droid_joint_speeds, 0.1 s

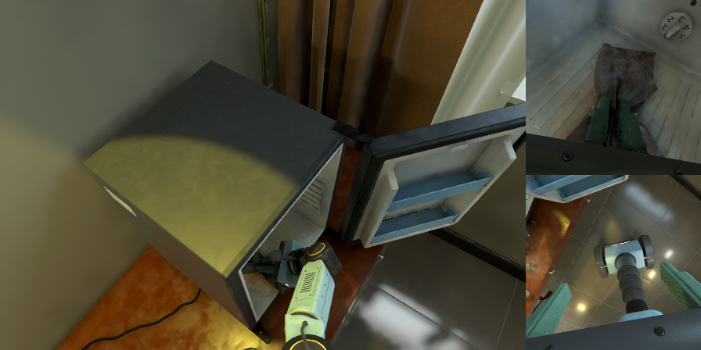R joints 115 5 -71 82 114 -112 86, 355 28 1310, 0 0 -100, 0 -100 0, 110. L joints 60 49 -93 74 -154 75 116, 520 506 838, 30 69 -65, 91 -41 -1, 12. Torso joints 350. Camera 188 505 1785, 55 -4 -83, -17 -98 -6

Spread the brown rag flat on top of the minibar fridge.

[0.00, -0.01, 0.00, -0.01, 0.00, 0.00, 0.00, 0.00, 0.01, -0.04, 0.04, -0.40, 0.06, -0.29, -0.22, 0.94, 0.000]
